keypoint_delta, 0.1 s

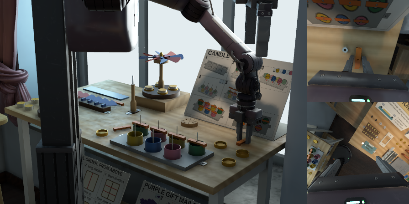R 197 171 889, 0 100 0, -2 0 -100, 110. L 327 650 1564, 0 100 0, 72 0 -70, 26. Base. Camera 665, 0 31 95, 100 0 0

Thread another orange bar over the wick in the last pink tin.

R500500500 L500500500490500509510500490 B500500500
